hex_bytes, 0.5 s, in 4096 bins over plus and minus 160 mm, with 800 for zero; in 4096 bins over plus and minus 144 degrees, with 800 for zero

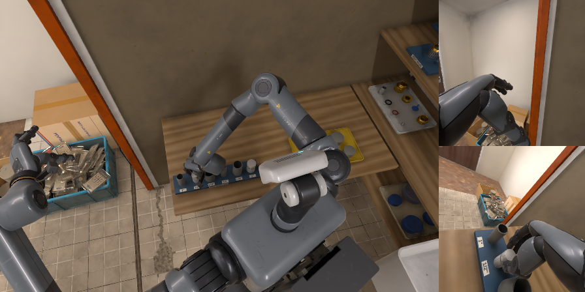R -131 1124 525, -1 100 0, -81 0 58, 24, tips 16 24 124, 25 64 125, 6 64 124, -13 40 66. L -463 637 386, 13 67 73, 81 36 -47, 96, tips 17 13 122, 29 -106 123, 6 -107 125, -18 -107 121. Camera 1208, -2 86 51, 100 2 0

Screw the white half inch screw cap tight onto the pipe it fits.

80C8217F7800801B77F6484CA0C70E7E46DF79B8006F17878038017B87FF8007FF800800800000800800800800800800800800800800800800
